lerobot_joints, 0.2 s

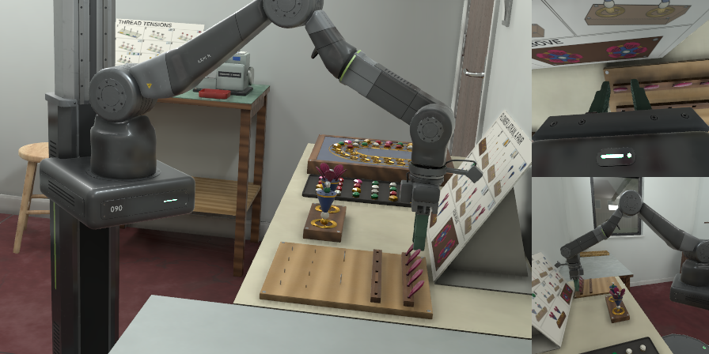R joints -35 66 50 0 64 -10, 652 332 43, 0 0 -100, 71 -71 0, 33. Torso joints 462. Base. Camera 1569 -739 538, -77 58 -27, 59 81 6
{"j1.pos": -34.8, "j2.pos": 66.0, "j3.pos": 50.1, "j4.pos": 0.1, "j5.pos": 64.0, "j6.pos": -10.1, "grip.pos": 30, "t1.pos": 462.1, "forward.pos": 0.0, "left.pos": 0.0, "turn_left.pos": 0.0}

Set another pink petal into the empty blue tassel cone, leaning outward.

{"j1.pos": -34.8, "j2.pos": 66.3, "j3.pos": 50.4, "j4.pos": 0.1, "j5.pos": 63.3, "j6.pos": -10.1, "grip.pos": 30, "t1.pos": 462.2, "forward.pos": 0.2, "left.pos": -0.1, "turn_left.pos": 0.0}
